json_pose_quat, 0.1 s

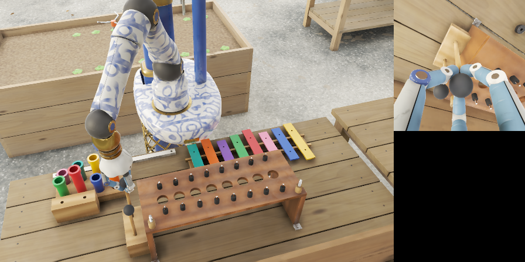R 465 -219 225, 0 8 -100, -1 100 8, 5, tips 0 -10 145, 9 5 146, -10 5 145. Base. Camera 1166 -155 1040, -72 17 -67, 25 97 -3
{"arm": {"position": [0.465, -0.219, 0.225], "rotation": [0.002, 0.006, -0.999, -0.039], "gripper": 0.005, "thumb": [0.000, -0.010, 0.145], "index": [0.009, 0.005, 0.146], "middle": [-0.010, 0.005, 0.145]}, "base": [0.000, 0.000, 0.000]}

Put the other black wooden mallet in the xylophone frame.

{"arm": {"position": [0.465, -0.221, 0.215], "rotation": [0.001, 0.006, -0.999, -0.041], "gripper": 0.000, "thumb": [0.000, -0.004, 0.143], "index": [-0.002, 0.001, 0.140], "middle": [0.001, 0.002, 0.140]}}
